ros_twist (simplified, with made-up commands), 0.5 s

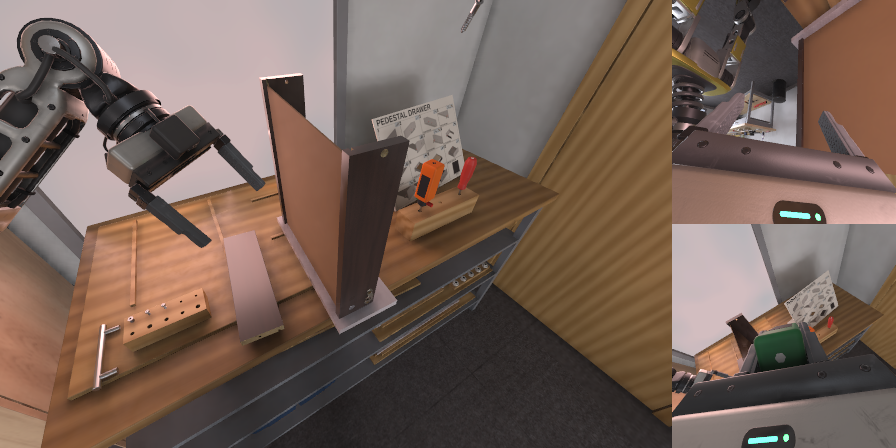R 416 -220 671, 87 0 -49, 0 -100 0, 42. L 411 105 330, -24 -60 -76, 86 -49 12, 105. Base. Camera 124 -8 541, 75 -8 -66, -10 -99 0

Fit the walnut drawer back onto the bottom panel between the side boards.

right_twist: {linear: {x: 0.000, y: 0.000, z: 0.000}, angular: {x: 0.00, y: 0.00, z: 0.00}}
right_gripper: {position: 0.032}
left_twist: {linear: {x: 0.081, y: -0.007, z: -0.077}, angular: {x: 0.36, y: -0.33, z: -0.47}}
left_gripper: {position: 0.105}
cmd_vel: {linear: {x: 0.000, y: 0.000}, angular: {z: 0.000}}
